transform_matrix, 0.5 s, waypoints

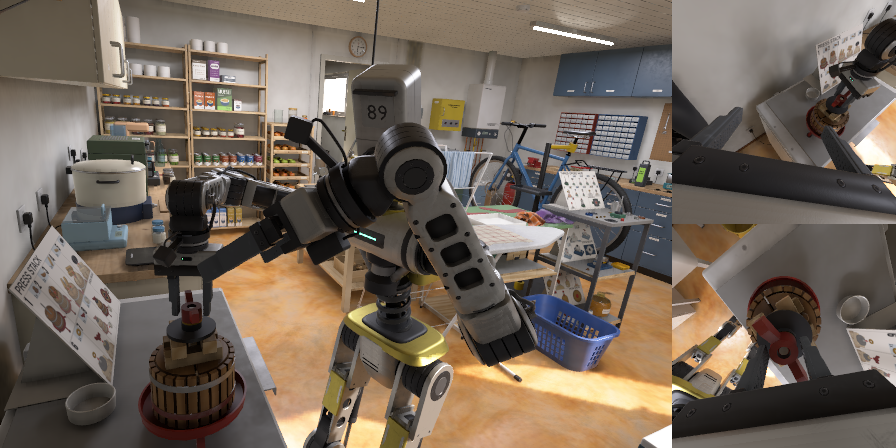R 512 -42 225, 1 1 -100, 83 -56 0, 44. L 561 251 431, 49 -64 -59, -85 -49 -18, 110. Base. Camera 766 631 601, -64 -72 -28, -76 65 7
right matrix: 0.563 0.827 0.008 0.512 0.827 -0.563 0.006 -0.042 0.009 0.003 -1.000 0.225; gripper: 0.044
left matrix: 0.182 -0.851 0.492 0.561 -0.593 -0.494 -0.636 0.251 0.784 -0.176 -0.595 0.431; gripper: 0.110
base: 0.000 0.000 0.000

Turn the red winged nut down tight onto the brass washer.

right matrix: 0.424 0.906 0.008 0.513 0.905 -0.424 0.007 -0.042 0.009 0.005 -1.000 0.224
